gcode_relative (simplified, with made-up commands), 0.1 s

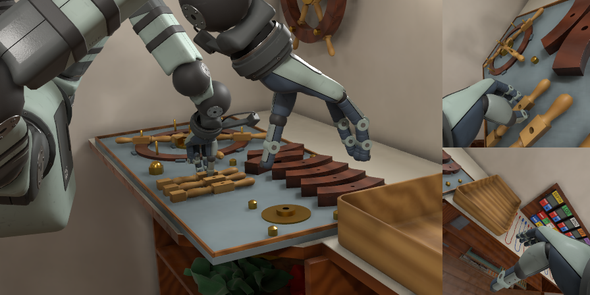R 441 -411 240, 0 1 -100, 100 7 0, 81, tips 13 -10 103, 18 89 104, 3 90 105, -11 90 102. L 383 216 28, 0 0 -100, 26 -96 0, 14, tips 13 -25 105, 20 -51 106, 5 -52 106, -8 -34 55. Base. Camera 267 -1051 438, 11 96 -27, 99 -14 -7

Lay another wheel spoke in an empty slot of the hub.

T2 G91 G1 X0.0 Y0.0 Z0.0 A0.0 B0.0 C0.0 S0.2
T2 M100 (thumb) 0.5 -0.9 0.1
T2 M100 (index) -0.1 1.2 -0.2
T2 M100 (middle) 0.0 1.2 -0.5
T2 M100 (ring) 0.0 0.0 -1.3
